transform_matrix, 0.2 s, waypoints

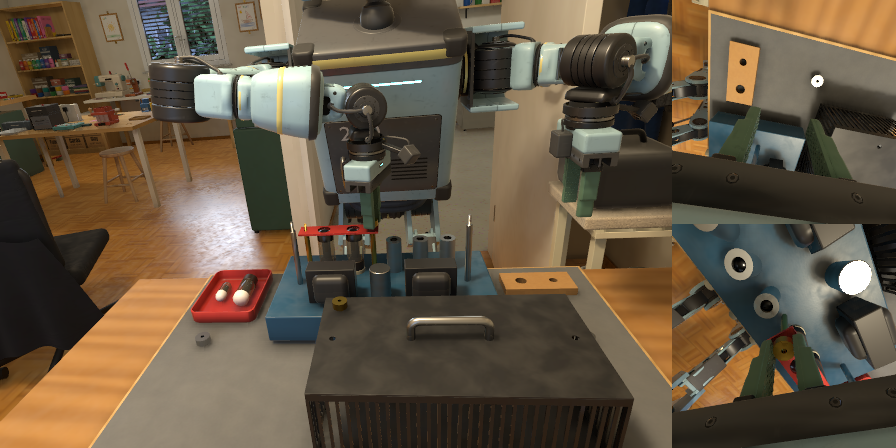R 365 -22 363, 0 0 -100, 95 -32 0, 20. L 437 305 410, 0 0 -100, 100 -1 0, 50. Base. Camera 1102 20 691, -90 -14 -41, -11 99 -9
right matrix: 0.316 0.949 -0.003 0.365 0.949 -0.316 0.004 -0.022 0.003 -0.004 -1.000 0.363; gripper: 0.020
left matrix: 0.009 1.000 0.003 0.437 1.000 -0.009 0.003 0.305 0.003 0.003 -1.000 0.410; gripper: 0.050
base: 0.000 0.000 0.000

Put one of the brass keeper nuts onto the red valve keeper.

right matrix: 0.499 0.866 -0.002 0.365 0.866 -0.499 0.004 -0.022 0.003 -0.004 -1.000 0.362; gripper: 0.000
